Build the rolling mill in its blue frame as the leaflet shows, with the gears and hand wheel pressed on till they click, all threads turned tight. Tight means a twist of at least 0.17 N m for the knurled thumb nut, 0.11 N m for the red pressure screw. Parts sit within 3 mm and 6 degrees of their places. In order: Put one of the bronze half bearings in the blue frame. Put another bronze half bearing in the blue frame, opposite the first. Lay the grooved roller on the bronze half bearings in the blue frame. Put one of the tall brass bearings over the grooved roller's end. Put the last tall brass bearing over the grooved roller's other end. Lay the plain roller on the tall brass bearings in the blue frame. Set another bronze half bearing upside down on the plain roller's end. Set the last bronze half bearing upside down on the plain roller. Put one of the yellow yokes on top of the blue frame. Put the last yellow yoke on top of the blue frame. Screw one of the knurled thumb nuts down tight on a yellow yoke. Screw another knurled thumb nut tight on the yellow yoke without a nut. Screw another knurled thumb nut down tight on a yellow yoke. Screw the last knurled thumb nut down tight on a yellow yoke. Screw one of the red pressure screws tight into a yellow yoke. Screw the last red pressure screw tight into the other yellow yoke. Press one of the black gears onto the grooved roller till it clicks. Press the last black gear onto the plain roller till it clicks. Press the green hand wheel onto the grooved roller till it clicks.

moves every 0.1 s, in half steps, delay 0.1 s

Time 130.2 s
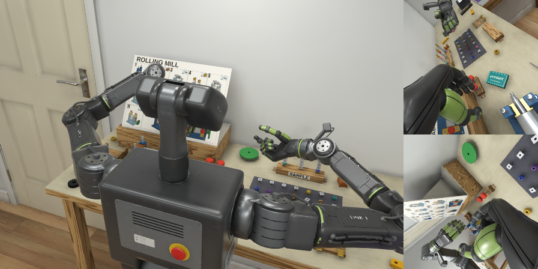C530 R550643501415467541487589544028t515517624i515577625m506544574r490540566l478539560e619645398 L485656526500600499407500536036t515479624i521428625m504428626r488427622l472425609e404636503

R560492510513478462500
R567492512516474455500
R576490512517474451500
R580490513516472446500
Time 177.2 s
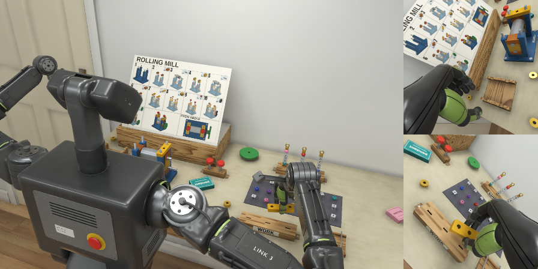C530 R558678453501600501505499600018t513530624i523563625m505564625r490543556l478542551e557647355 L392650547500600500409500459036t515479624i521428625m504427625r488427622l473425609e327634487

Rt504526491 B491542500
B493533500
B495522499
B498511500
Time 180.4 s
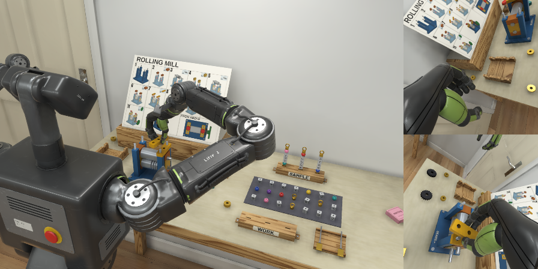C530 R463654510500600501417500556018t514531624i523564625m506564625r490543556l478542551e535611442 L370651550500600500409500459036t515479624i521428625m504427625r488427622l473425609e305634490

R431478548502472501500
R442486539502476501500
R466504523502486501500e464506537
R484522510502494501500e484508518
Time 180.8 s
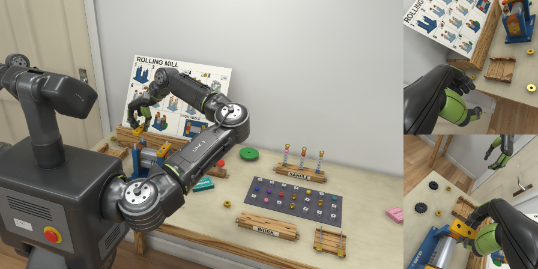C530 R448650521500600501407500537018t514531624i523564625m506564625r490543556l478542551e522612459 L370651551500600500409500459036t515479624i521428625m504427625r488427622l473425609e305634490

R498530501500498500500
R501526498
R501514498
R501502498502500501500
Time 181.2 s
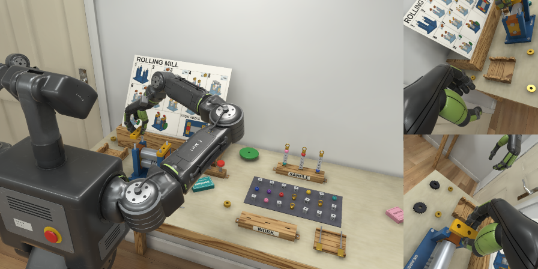C530 R446656523500600500406500535018t514531624i523564625m506564625r490543556l478542551e520614461 L370651550500600500409500459036t515479624i521428625m504427625r488427622l473425609e305634490

R501498496
hold
R501498496
R499502496
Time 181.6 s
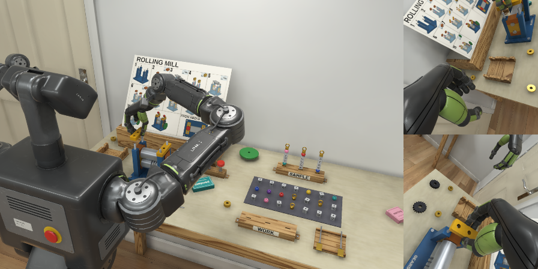C530 R446657523500600501406500534018t514531624i523564625m506564625r490543556l478542551e520614461 L370651550500600500409500459036t515479624i521428625m504427625r488427622l473425609e305634490

R499504496502502499500
R499506496
R501506496
R503508497
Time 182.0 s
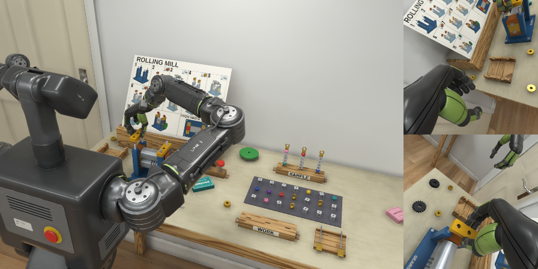C530 R445658523501600502406500535018t514531624i523564625m506564625r490543556l478542551e521614461 L370651550500600500409500459036t515479624i521428625m504427625r488427622l473425609e305634490

R502508499
R501508498
R499506498
R501506496
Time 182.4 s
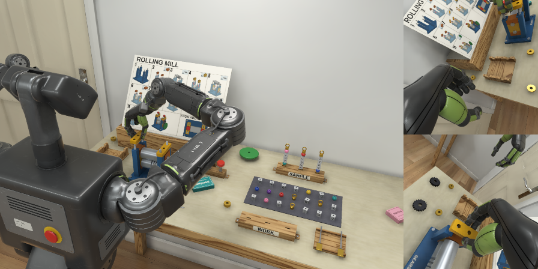C530 R445660523501600502406500535018t514531624i523564625m506564625r490543556l478542551e521616461 L370651550500600500409500459036t515479624i521428625m504427625r488427622l473425609e305634490

R501506496
R501508496
R501508496
R501508496
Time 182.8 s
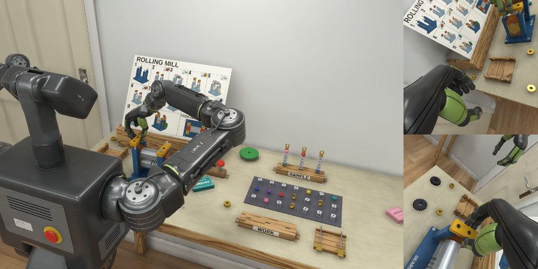C530 R445662523501600502406500535018t514530624i523564625m506564625r490543556l478542551e521617461 L370651550500600500409500459036t515479624i521428625m504427625r488427622l473425609e305634490

R501506498
R501506498
R501506498
R501508496
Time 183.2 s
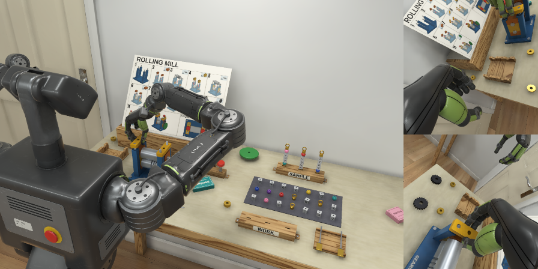C530 R445665523501600502406500535018t514530624i523564625m506564625r490543556l478542551e521618462 L370651550500600500409500459036t515479624i521428625m504427625r488427622l473425609e305634490

R501508496e498498501
R501506496
R501504496
R501502498
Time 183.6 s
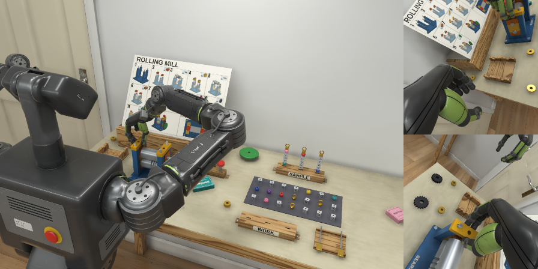C530 R445667523501600502406500535018t514530624i523564625m506564625r490543556l478542551e521618462 L370651550500600500409500459036t515479624i521428625m504427625r488427622l473425609e305635490

R501500498
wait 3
R501498496
R502498494
hold
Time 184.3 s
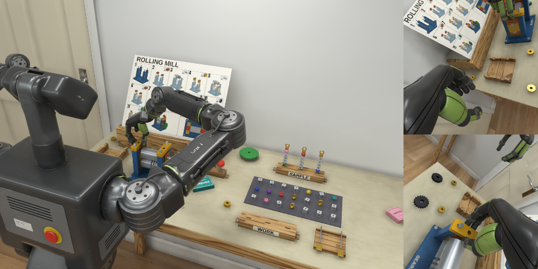C530 R445668523501600502406500535018t514530624i523564625m506564625r490543556l478542551e521618462 L370651550500600500409500459036t515479624i521428625m504427625r488427622l473425609e305635490

R502496494
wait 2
Rt502513496i500493498m500494498
Rt501500500i500499500m500499500
Rt500498500i500502500m500502500
Rt500496500i499504500m500504500
Rt500491500i500509500m500508500r500499502l500499501
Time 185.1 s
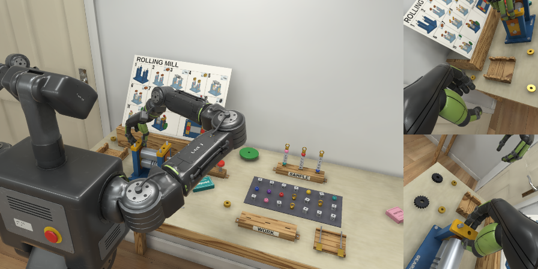C530 R445667522501600502406500535023t514528624i523566625m506566625r490543556l478542551e522618461 L370651550500600500409500459036t515479624i521428625m504427625r488427622l473425609e305635490

Rt501492500i500509500m500508500r500500504l500500503
Rt501495500i501504500m500504500r500499504l500499503
R501496498t501499500l501498506
R501484498r500497504
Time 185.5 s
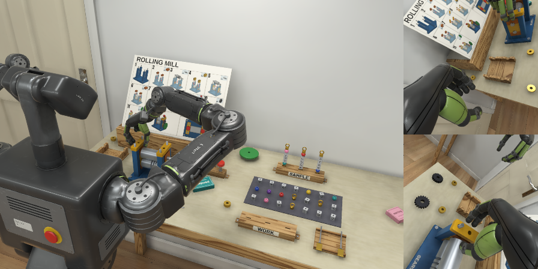C530 R446667522501600502406500535038t515521624i524574625m506574625r490542560l478541554e522618461 L370651550500600500409500459036t515479624i521428625m504427625r488427622l473425609e305635490

R501470498r500498504l500500503
R501460496r500499505l500500502
R501454496r500500502
R502450499r500500502
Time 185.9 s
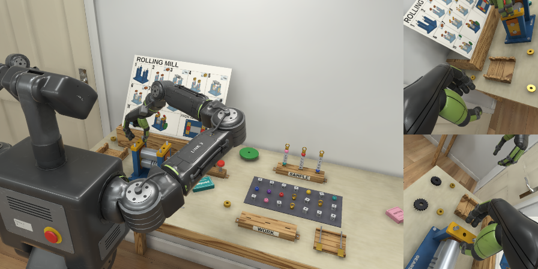C530 R445661522501600502406500535038t515521624i524573625m506573625r490540565l478539559e521616461 L370651550500600500409500459036t515479624i521428625m504427625r488427622l473425609e305635490

R502454499e492476500
R501472496
hold
hold
